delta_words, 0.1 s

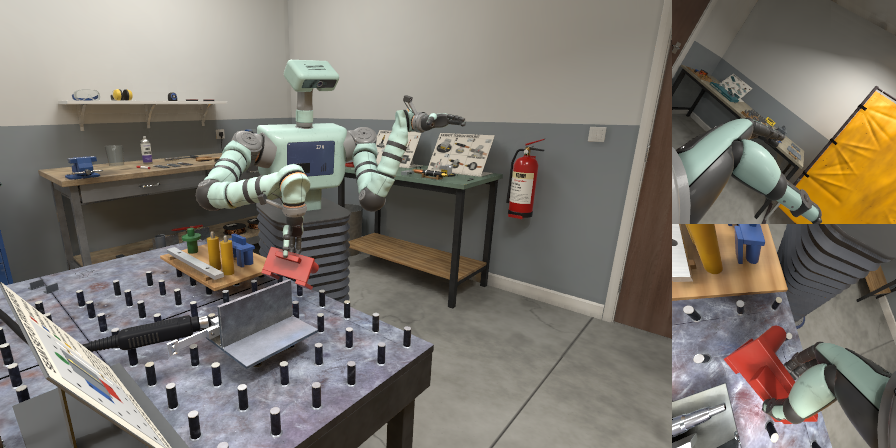R -131 389 1040, -16 83 -53, 23 55 80, 29, tips 13 18 104, 17 60 106, 3 60 106. L 323 47 1243, -5 8 -100, -100 5 5, 81, tips 13 10 103, 18 -89 104, 3 -89 105. Base. Camera 1313, 0 28 96, 100 1 0

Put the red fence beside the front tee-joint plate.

R right 11 up 3 near 5 tipnear 8 cw 3 tipleft 4 close 15t502527491i500482494m500490497 L right 0t500500500 B500500500
